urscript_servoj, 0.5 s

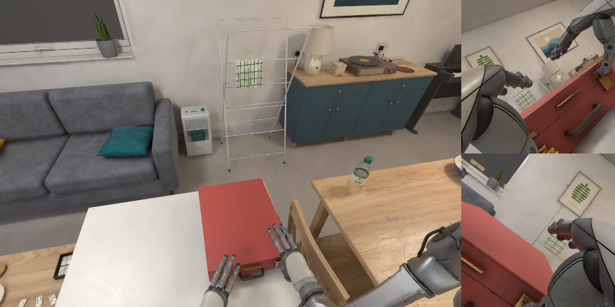R joints 30 54 -109 98 -62 -81 140, 442 -258 95, 63 4 -77, 77 6 64, 104, tips 14 24 134, 28 146 115, 6 153 121, -16 147 115. L joints -23 -1 -41 89 -17 11 3, 391 -72 72, 57 -43 -70, -56 42 -71, 104, tips 9 10 133, 27 -135 123, 5 -154 121, -17 -146 115. Torso joints 922. Base. Head -13 40. Camera 135 -22 851, 75 -17 -64, -23 -97 0
servoj([0.5161, 0.9483, -1.9107, 1.7044, -1.0756, -1.4066, 2.4493]) # right
rq_move(0) # right
set_thumb([0.014, 0.024, 0.134]) # right
set_index([0.028, 0.146, 0.115]) # right
set_middle([0.006, 0.153, 0.121]) # right
set_ring([-0.016, 0.147, 0.115]) # right
servoj([-0.4061, -0.0122, -0.7088, 1.5471, -0.3009, 0.1928, 0.0491]) # left
rq_move(0) # left
set_thumb([0.009, 0.010, 0.133]) # left
set_index([0.027, -0.135, 0.123]) # left
set_middle([0.005, -0.154, 0.121]) # left
set_ring([-0.017, -0.146, 0.115]) # left
set_torso([0.922])
set_base([0.000, 0.000, 0.0000])
set_head([-0.2273, 0.6976])

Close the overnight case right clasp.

servoj([0.5218, 0.9536, -1.9074, 1.7116, -1.0664, -1.3939, 2.4481]) # right
rq_move(1) # right
set_index([0.028, 0.145, 0.115]) # right
rq_move(1) # left
set_index([0.027, -0.140, 0.120]) # left
set_middle([0.005, -0.153, 0.121]) # left
